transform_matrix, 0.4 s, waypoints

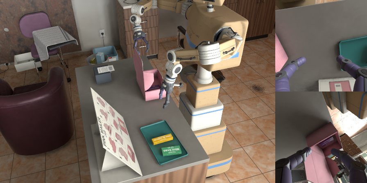R 391 -202 1047, -2 64 -77, -83 42 37, 43, tips 0 -30 146, 0 30 147. L 408 285 977, 25 -2 -97, 7 100 -1, 68, tips 0 42 146, 0 -42 147. Base. Camera 779 1359 1924, -17 -78 -61, -97 25 -5
right matrix: -0.557 -0.831 -0.017 0.391 -0.642 0.417 0.644 -0.202 -0.527 0.369 -0.765 1.047; gripper: 0.043; thumb: 0.000 -0.030 0.146; index: 0.000 0.030 0.147
left matrix: -0.967 0.070 0.246 0.408 0.066 0.998 -0.025 0.285 -0.247 -0.008 -0.969 0.977; gripper: 0.068; thumb: 0.000 0.042 0.146; index: 0.000 -0.042 0.147
base: 0.000 0.000 0.000

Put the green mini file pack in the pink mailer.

right matrix: -0.557 -0.831 -0.017 0.391 -0.642 0.417 0.643 -0.201 -0.527 0.369 -0.766 1.048
left matrix: -0.950 0.095 0.297 0.432 0.090 0.996 -0.028 0.429 -0.299 0.000 -0.954 0.970; thumb: 0.000 0.043 0.146; index: 0.000 -0.043 0.147
